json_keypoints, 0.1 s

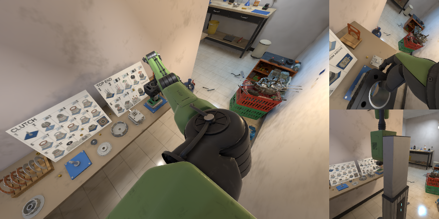R 578 -520 213, -1 35 -94, -13 -93 -34, 20, tips 15 29 124, 33 62 124, 5 66 125, -10 36 62. Base. Head -49 54. Camera 102 -58 795, 38 -44 -81, -75 -66 0
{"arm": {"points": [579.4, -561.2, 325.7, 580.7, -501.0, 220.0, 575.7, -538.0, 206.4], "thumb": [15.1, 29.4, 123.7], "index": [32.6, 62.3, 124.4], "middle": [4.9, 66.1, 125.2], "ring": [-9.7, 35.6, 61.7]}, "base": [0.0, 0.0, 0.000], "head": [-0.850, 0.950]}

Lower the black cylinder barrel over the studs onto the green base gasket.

{"arm": {"points": [580.1, -561.7, 300.8, 581.4, -509.0, 192.3, 578.3, -532.1, 183.9], "thumb": [22.3, 76.0, 96.0], "index": [19.5, 38.7, 113.1], "middle": [5.3, 40.1, 111.2], "ring": [-9.7, 35.0, 61.7]}, "head": [-0.848, 0.950]}
